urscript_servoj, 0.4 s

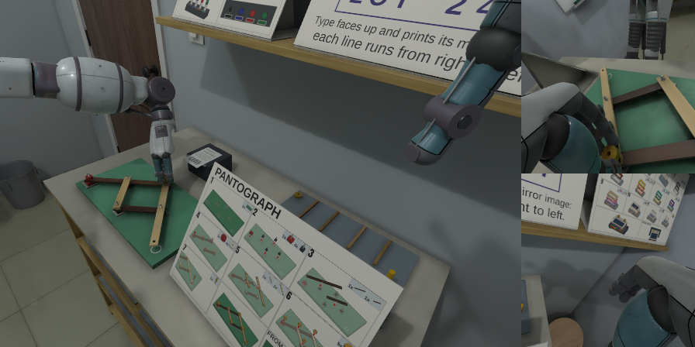R joints 149 38 -81 117 -92 115 -78, 590 -99 522, 0 -1 -100, 87 -50 0, 119, tips 21 -14 152, 30 130 154, 6 130 155. L joints 124 86 -112 86 128 -86 -113, 516 621 70, 2 -2 -100, 26 97 -1, 16, tips 22 -40 153, 34 -77 154, 9 -76 154. Torso joints 434. Base. Camera 334 -136 609, 48 66 -58, 83 -56 6
servoj([2.5980, 0.6657, -1.4168, 2.0363, -1.5991, 2.0085, -1.3620]) # right
rq_move(0) # right
set_thumb([0.021, -0.014, 0.152]) # right
set_index([0.030, 0.130, 0.154]) # right
set_middle([0.006, 0.130, 0.155]) # right
servoj([2.1566, 1.5091, -1.9512, 1.4950, 2.2363, -1.5011, -1.9734]) # left
rq_move(220) # left
set_thumb([0.022, -0.040, 0.153]) # left
set_index([0.034, -0.077, 0.154]) # left
set_middle([0.009, -0.076, 0.154]) # left
set_torso([0.434])
set_base([0.000, 0.000, 0.0000])

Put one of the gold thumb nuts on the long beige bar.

servoj([2.5993, 0.6649, -1.4156, 2.0355, -1.5971, 2.0093, -1.3614]) # right
servoj([2.2446, 1.4282, -2.0665, 1.4556, 2.1946, -1.6378, -2.1823]) # left
rq_move(252) # left
set_thumb([0.022, -0.052, 0.150]) # left
set_index([0.033, -0.072, 0.152]) # left
set_middle([0.008, -0.070, 0.152]) # left
